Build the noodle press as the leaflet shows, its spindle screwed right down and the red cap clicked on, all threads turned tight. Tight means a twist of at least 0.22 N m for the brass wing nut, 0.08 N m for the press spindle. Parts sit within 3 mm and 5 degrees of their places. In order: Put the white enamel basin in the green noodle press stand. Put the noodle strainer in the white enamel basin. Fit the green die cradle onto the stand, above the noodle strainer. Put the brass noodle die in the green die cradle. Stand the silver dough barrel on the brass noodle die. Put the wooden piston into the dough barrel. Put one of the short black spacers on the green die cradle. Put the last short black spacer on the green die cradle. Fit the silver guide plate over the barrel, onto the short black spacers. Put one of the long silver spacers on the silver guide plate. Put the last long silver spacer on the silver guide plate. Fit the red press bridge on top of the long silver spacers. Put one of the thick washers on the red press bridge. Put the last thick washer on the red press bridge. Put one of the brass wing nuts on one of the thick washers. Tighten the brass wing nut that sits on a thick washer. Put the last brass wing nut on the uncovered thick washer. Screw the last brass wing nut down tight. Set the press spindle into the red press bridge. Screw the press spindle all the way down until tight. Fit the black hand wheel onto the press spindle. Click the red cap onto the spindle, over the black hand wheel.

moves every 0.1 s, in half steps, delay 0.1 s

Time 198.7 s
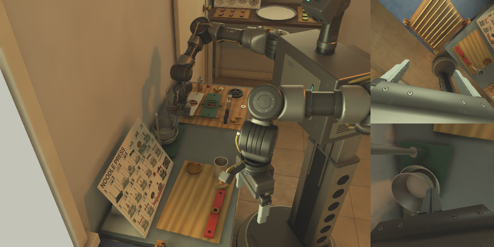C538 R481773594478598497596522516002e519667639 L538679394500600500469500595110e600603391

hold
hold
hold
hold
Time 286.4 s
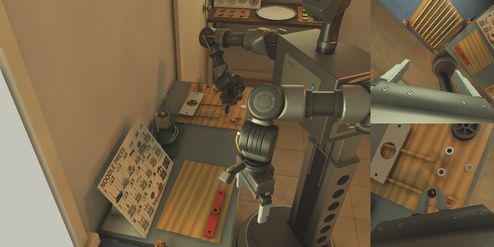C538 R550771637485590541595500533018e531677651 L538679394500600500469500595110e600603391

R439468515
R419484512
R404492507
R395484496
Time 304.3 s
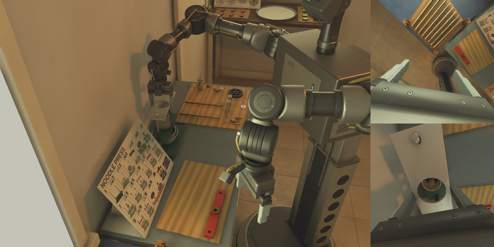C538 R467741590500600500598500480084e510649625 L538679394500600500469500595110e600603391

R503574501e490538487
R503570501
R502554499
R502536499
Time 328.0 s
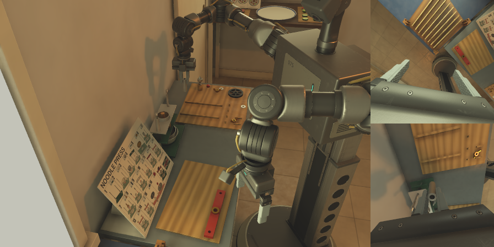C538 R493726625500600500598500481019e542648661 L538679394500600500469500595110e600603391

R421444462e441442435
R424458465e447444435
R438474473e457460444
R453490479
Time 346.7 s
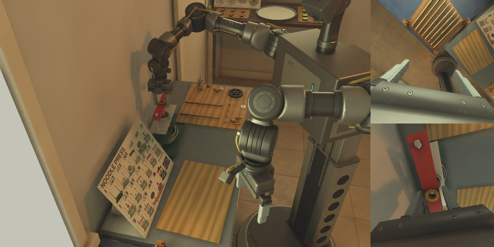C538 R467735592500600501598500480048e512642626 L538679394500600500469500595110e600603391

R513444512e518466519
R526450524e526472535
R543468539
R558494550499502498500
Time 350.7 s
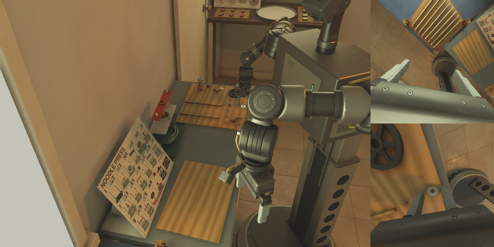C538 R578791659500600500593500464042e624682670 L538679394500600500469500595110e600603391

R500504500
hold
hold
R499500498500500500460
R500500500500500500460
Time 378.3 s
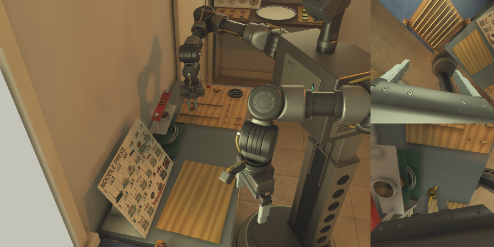C538 R499741587500600500599500516019e518648638 L538679394500600500469500595110e600603391

R407448448501472502500e462462429
R407454448501472502500e464464424
R407458448501472502500e467454414
R412466450500476500500e470460413
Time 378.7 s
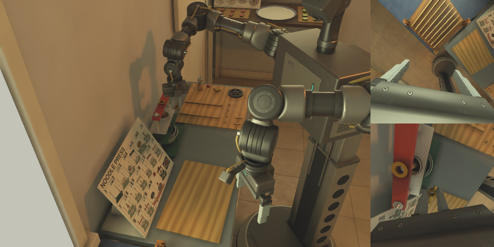C538 R480731577500600500594500535019e510640622 L538679394500600500469500595110e600603391

R421476456501480502500e475474420
R435488465501486502500e479494435
R451498474501490502500e485500450
R471504486
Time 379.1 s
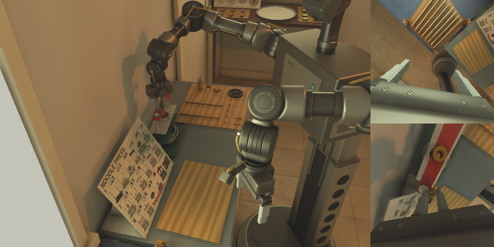C538 R465727568500600501588500547019e506637608 L538679393500600500469500595110e600603391

R484506493
R495502498498500501500
hold
hold
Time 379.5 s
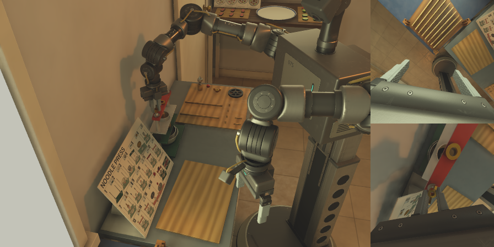C538 R462728567500600500588500548019e505638606 L538679394500600500469500595110e600603391

hold
hold
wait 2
R500502500
R500506500
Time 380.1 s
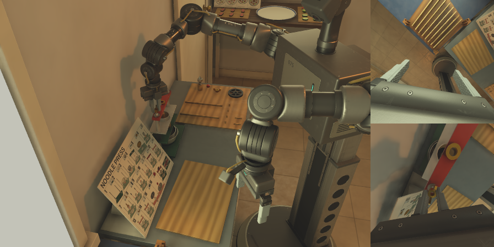C538 R462728567500600500588500548019e505638606 L538679394500600500469500595110e600603391

R500510500
R500510500
R500510500
R502510499
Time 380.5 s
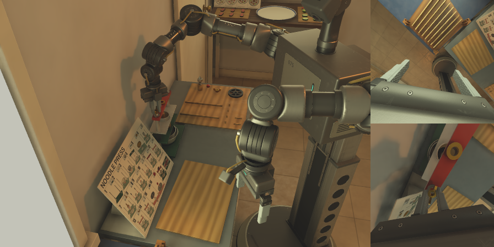C538 R462730567500600500588500548019e505639606 L538679394500600500469500595110e600603391

R502512499
R500508500
hold
R500500500
hold
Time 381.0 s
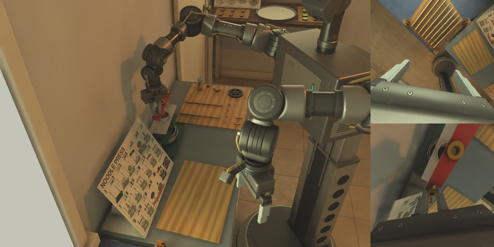C538 R462731567500600500588500548019e504640606 L538679394500600500469500595110e600603391

hold
hold
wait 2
R501500502500536500500
R501500502500576500500
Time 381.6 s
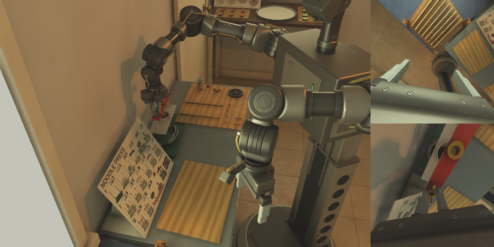C538 R462731567500600500591500542019e504640606 L538679394500600500469500595110e600603391

R501500502499598498500
R503500501499598498500e499510503
R503500501500598500500e499500498
R503500501500598500500
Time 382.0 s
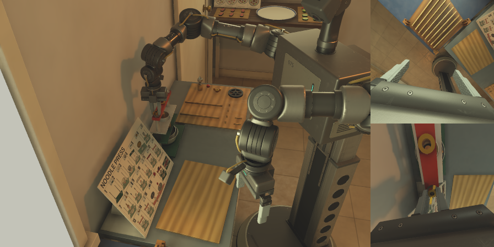C538 R462731567500600500597500476019e504643607 L538679394500600500469500595110e600603391

R503500501500598500500e500500500
R503500501500596500500e499498498
R504500500500584500500
R504500499500566500500
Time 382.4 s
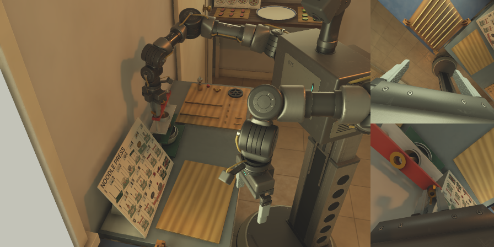C538 R462731567500600500563500422019e504643607 L538679394500600500469500595110e600603391

R504500499499538498500
R504500499499516498529
hold
hold
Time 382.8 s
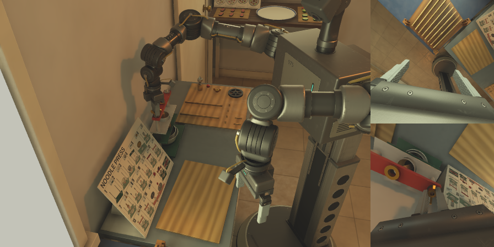C538 R462731567500600500548500412019e504644607 L538679394500600500470500595110e600603391

R504500500500498500500
hold
hold
hold
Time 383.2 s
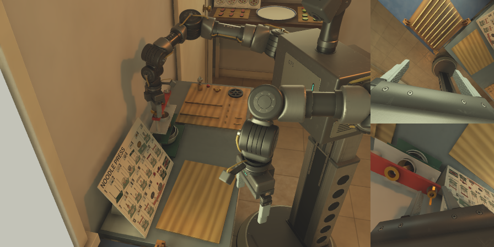C538 R463732567500600500548500412048e504644607 L538679394500600500469500595110e600603391

R504494499e502490499
R510490498e504478500
R521486498e507474508
R526486501e508480516
R520492501e505492513
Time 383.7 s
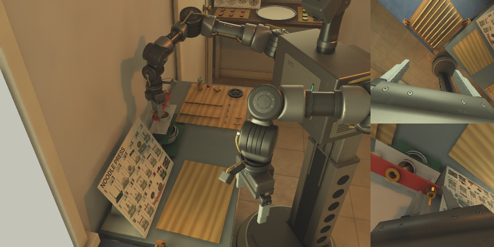C538 R465730566500600500548500412048e505640609 L538679394500600500469500595110e600603391

R509498501e502496506
hold
hold
hold
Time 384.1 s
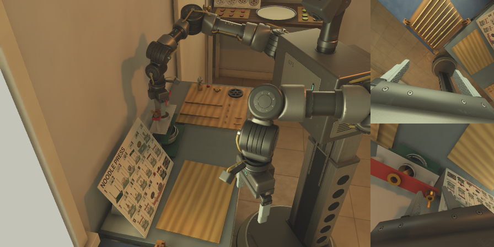C538 R467729567500600500548500412048e506640609 L538679394500600500469500595110e600603391

R518498491500492500500
R533498481500482500500
R533498464500478500500
R517500455500478500500
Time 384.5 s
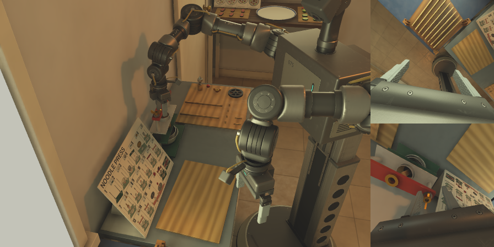C538 R471729564500600500555500416048e506639609 L538679394500600500469500595110e600603391

R492500452500476500500
R471500460500476500500
R457500482500478500500
R451500506500478500500
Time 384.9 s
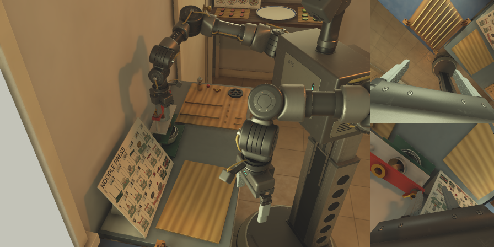C538 R470729557500600500566500425048e504639603 L538679394500600500470500595110e600603391

R462502536500478500500
R480502553498476501500
R504502561498478501500e512490549
R525500554500478500500
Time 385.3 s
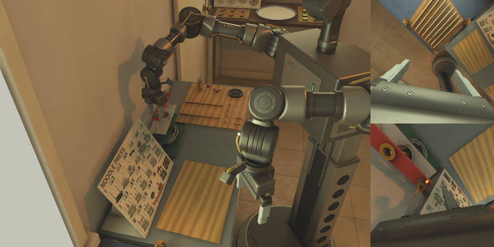C538 R463729562500600500578500438047e504639604 L538679393500600500469500595110e600603391

R547500538502478499500
R556500512500478500500
R552500484500478500500
R538498464500478500500
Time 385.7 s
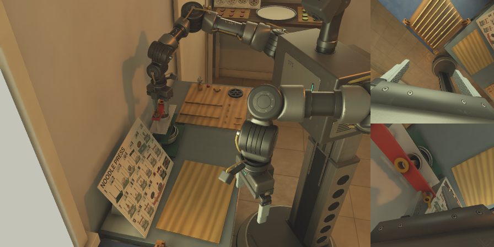C538 R470730568500600500586500449049e507637612 L538679394500600500469500595110e600603391

R513498450500476500500
R489500450500478500500
R465500466500478500500
R453500488500476500500
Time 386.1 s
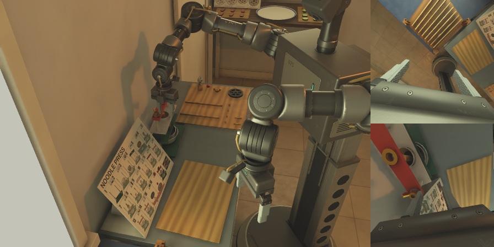C538 R473729560500600500593500464048e505637605 L538679394500600500470500595110e600603391

R451500517500476500500e497496482
R461502539498478501500e501496504
R479502557498478501500e509498533
R502500561500478500500e512508553
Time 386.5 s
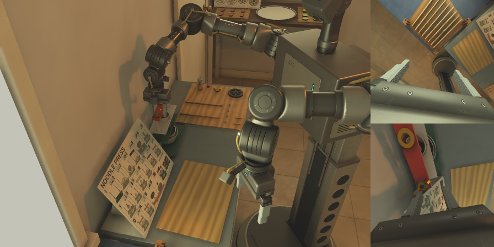C538 R464730563500600500598499480047e505636605 L538679393500600500469500595110e600603391

R529500553500478500500
R546500536501478502500
R552500506503478501500
R548500479502478499500
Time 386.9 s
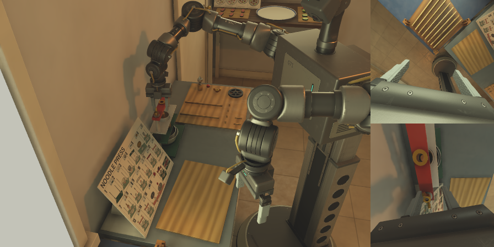C538 R470730572499600499600501496048e508637615 L538679394500600500469500595110e600603391

R533498457501478497500
R511500451501478497500
R483500455499476498500
R459500471500476500500
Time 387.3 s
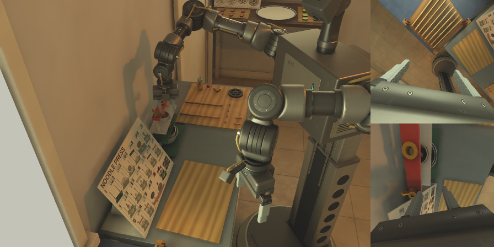C538 R474730565500600501599500511048e506636609 L538679394500600500470500595110e600603391

R448500499500478500500
R450500521500478500500
R461502543498478501500
R479502555499478503500e507508534
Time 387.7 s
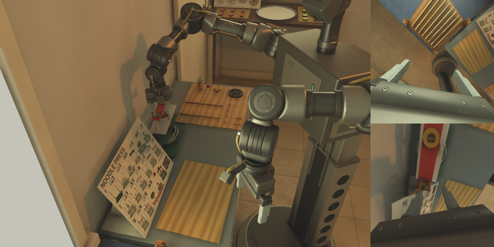C538 R466730564501600501597499525047e505637605 L538679394500600500470500595110e600603391

R504502561501478502500e514506553
R530500550501478502500
R546500525501478502500
R551500499502478499500
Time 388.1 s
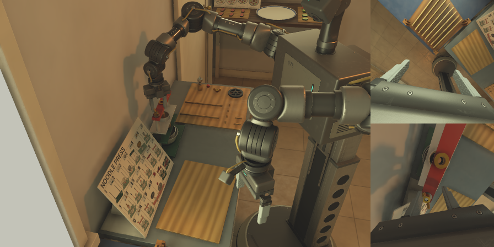C538 R467730575500600500591500541048e508637616 L538679394500600500469500595110e600603391

R546500474502478499500
R528498457500478500500
R500500451500476500500
R473500457499476498500
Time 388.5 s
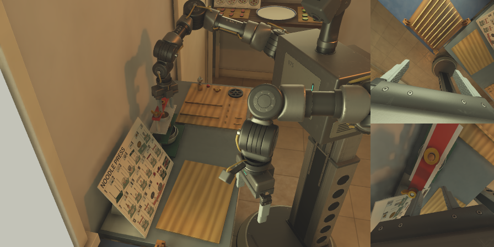C538 R474730570500600500584500555048e508637614 L538679394500600500470500595110e600603391

R453500478499478498500
R444500500500478500500
R448500520501478502500
R458500531499478503500e496512501
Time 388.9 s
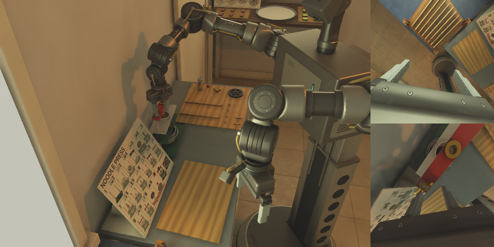C538 R465730567501600501574499567047e505637606 L538679394500600500470500595110e600603391

R475500525
R489502515500496500500
hold
R502500499
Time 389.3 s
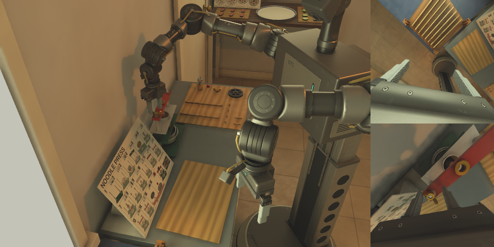C538 R461730571501600500568500573048e505639607 L538679394500600500469500595110e600603391

hold
hold
R503502492500500500487
R506504483500500500478
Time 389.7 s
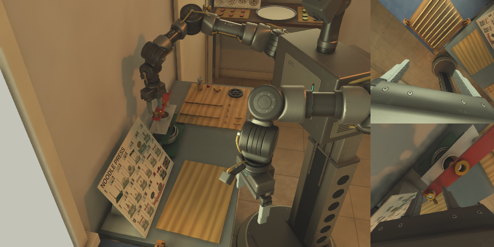C538 R461730571500600500568499573048e505639607 L538679394500600500469500595110e600603391

R507506478
R505504481500506500500
R505504490500544500500
R501502497500586500500
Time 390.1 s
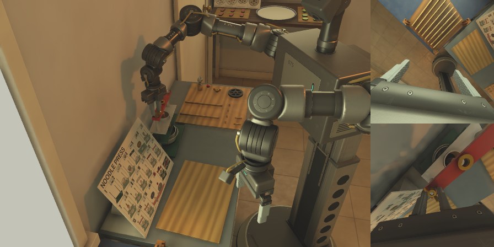C538 R462731567500600501571499570026e504640605 L538679394500600500469500595110e600603391

R501502502498610501500
R500500500498614501500e498516507
R500500500500616500500e500502500
R500500500502612499500
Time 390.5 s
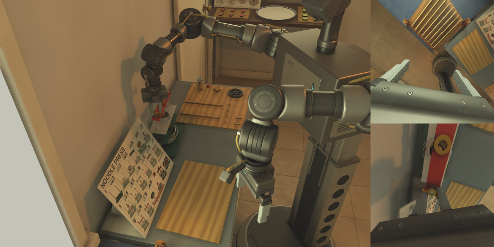C538 R462732567500600500599500513026e504643607 L538679394500600500469500595110e600603391

R500500500500592500500
R500500500500570500500e500498500
R500500500500558500500e501488497
R500500500500556500500
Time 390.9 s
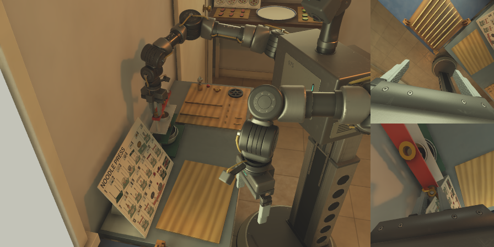C538 R462732567500600500587500451026e504644607 L538679394500600500469500595110e600603391

R500500500500556500500
R500500500500556500500
R500500500500556500500e502492499
R500500500500556500500
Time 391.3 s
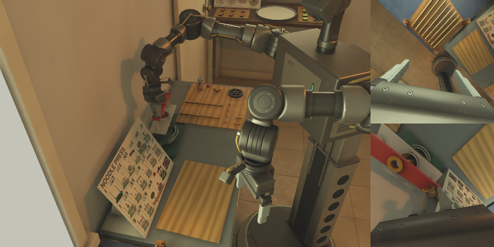C538 R462732567500600500558500418027e504644607 L538679394500600500469500595110e600603391

R502500499500556500500
R502500499500554500500
R503500501500542500500
R500500500500492500500
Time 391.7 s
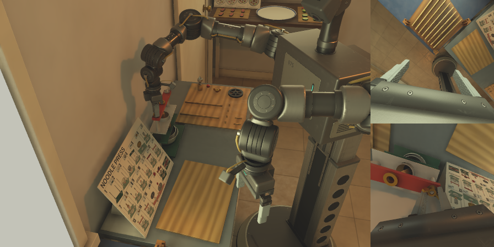C538 R462732567500600500525500403027e504644607 L538679394500600500469500595110e600603391

hold
hold
hold
R500500500
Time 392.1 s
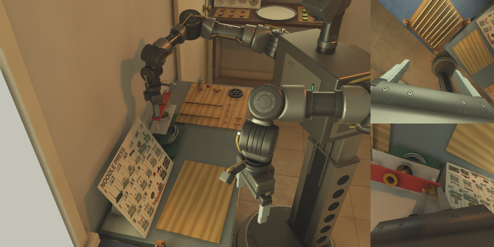C538 R462732567500600500532500405026e504644607 L538679394500600500469500595110e600603391

R501500502500500500507
hold
hold
hold
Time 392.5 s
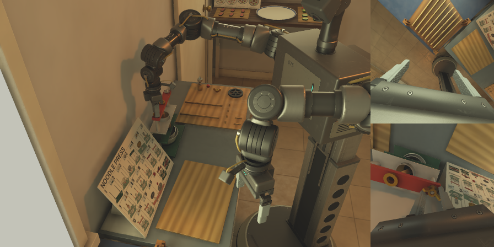C538 R462732567500600500532500405033e504644607 L538679394500600500469500595110e600603391

R499498498
R500494500
R500488500e503480497
R501472502e506468498
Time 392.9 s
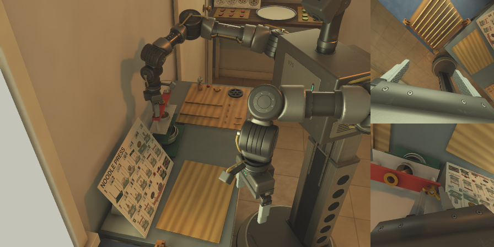C538 R462731567500600500532500405033e504643607 L538679394500600500469500595110e600603391

R503456501e509460501
R508440510e513458512
R513434523e519450522
R522442545e527450541
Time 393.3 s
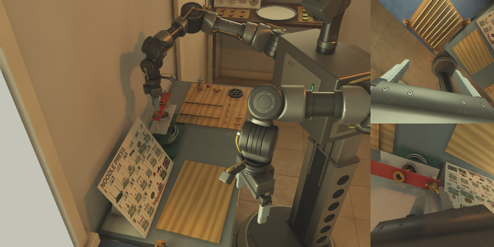C538 R463722568500600500532500405033e506637607 L538679394500600500469500595110e600603391

R530458566e532462561
R539482584500502500500
R543504595500504500500
R543526599499506498500
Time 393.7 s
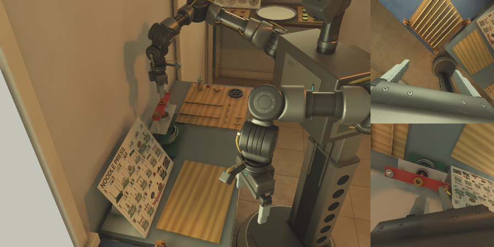C538 R470715584499600500531500405033e514630624 L538679394500600500469500595110e600603391

R542536602499506498500
R541542600500510500500
R540546598500512500500e547534578
R540548598500512500500
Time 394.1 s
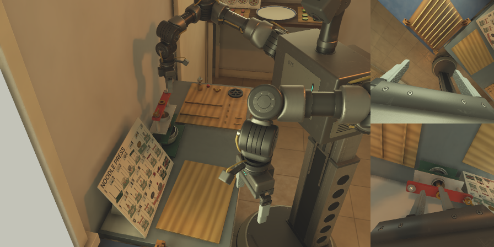C538 R479723604500600500525500403033e523637642 L538679394500600500469500595110e600603391

R540550598500512500500
R541552600502514499500
R540552598502514499500
R541552596500514500500
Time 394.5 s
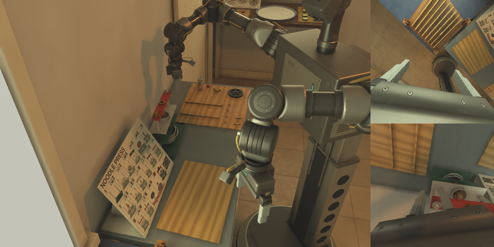C538 R487734624500600500516500401033e535646655 L538679394500600500469500595110e600603391

R542552593500512500500
R543554595500512500500
R543554595500514500500
R545554594500514500500
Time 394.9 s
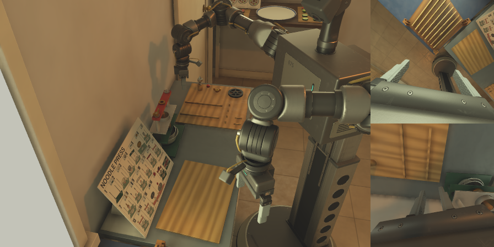C538 R495744642500600499507499400033e547655665 L538679394500600500469500595110e600603391

R547552593502514499500
R551550592503512501500
R553550591501512502500
R554550590500514500500e556522523
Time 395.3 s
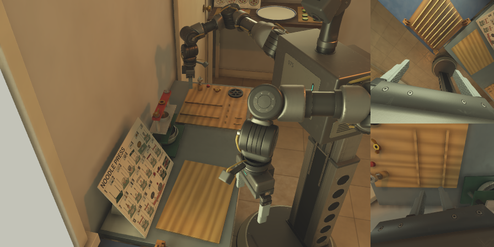C538 R506755661500600500498500400033e560662671 L538679394500600500469500595110e600603391

R556548590500514500500e547510516 Le500498500
R557548587502514499500
R562548588503514501503
R564546582501514502500
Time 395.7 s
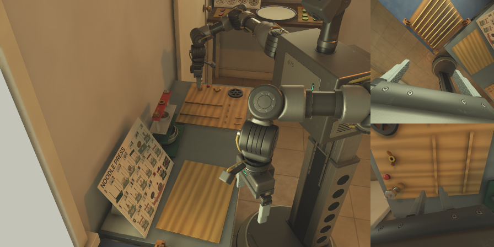C538 R517765679500600500488500401035e569664674 L538679394500600500469500595110e600603391

R572546579500512500500e533494509
R573546577500512500500e519488505
R575548572500512500500e510486503
R569550561501512502500e498488501
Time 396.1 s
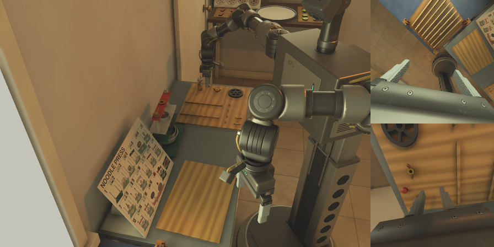C538 R532774694500600499480500402036e573663675 L538679394500600500469500595110e600603391

R562550549501508502500e487498499
R548544535500506500500e479504495
R533536524e476506492
R520526512
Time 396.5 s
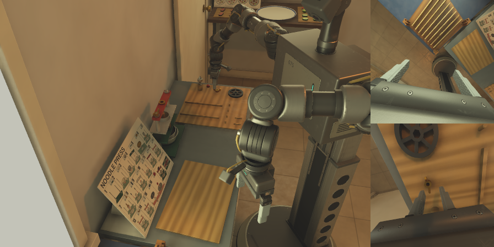C538 R542783702500600499475499403036e569663674 L538679394500600500469500595110e600603391

R508518505
R503508501
R502502499
hold
